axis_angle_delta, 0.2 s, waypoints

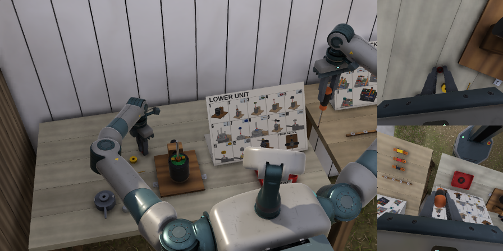R 511 -434 1200, 0 1 -100, -4 100 1, 29. L 769 238 852, 0 0 -100, -91 -42 0, 20. Camera -557 356 2287, 69 -17 -70, -27 -96 -3

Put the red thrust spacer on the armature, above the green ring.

right position: 0.0 0.0 0.0; gripper: 0.0
left position: -0.1 0.0 1.7; rotation: -0.50 -0.42 -0.76 0.3; gripper: 0.0
